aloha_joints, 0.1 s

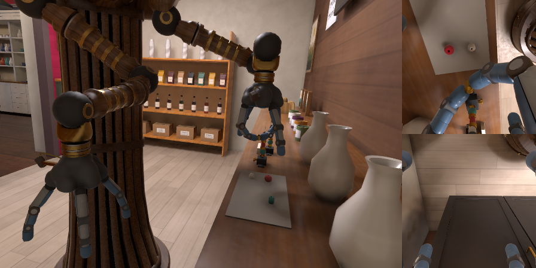R joints -69 57 107 106 127 85 47, 572 -165 902, 0 0 -100, 0 100 0, 195, tips 0 -110 179, 109 0 179, 0 109 179, -109 0 179. L joints 66 69 -92 111 69 -95 124, 618 350 1079, 1 0 -100, -17 -99 0, 7, tips 0 14 162, 116 0 177, 0 -13 162, -115 0 177. Torso joints 522. Base. Camera 1189 -189 1273, -84 49 -23, 49 87 5
[1.156, 1.203, -1.602, 1.938, 1.205, -1.661, 2.170, 0.04, 0.000, 0.014, 0.162, 0.116, 0.000, 0.177, 0.000, -0.013, 0.162, -0.115, 0.000, 0.177, -1.211, 0.989, 1.863, 1.850, 2.211, 1.491, 0.816, 1.00, 0.000, -0.110, 0.179, 0.109, 0.000, 0.179, 0.000, 0.109, 0.179, -0.109, 0.000, 0.179, 0.522, 0.000, 0.000, 0.000]

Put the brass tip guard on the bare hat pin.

[1.262, 1.222, -1.601, 1.997, 1.237, -1.685, 2.125, 0.00, 0.000, 0.011, 0.160, 0.116, 0.000, 0.177, 0.000, -0.010, 0.159, -0.116, 0.000, 0.177, -1.211, 0.987, 1.864, 1.848, 2.213, 1.489, 0.817, 1.00, 0.000, -0.110, 0.179, 0.109, 0.000, 0.179, 0.000, 0.109, 0.179, -0.109, 0.000, 0.179, 0.523, 0.000, 0.000, 0.000]
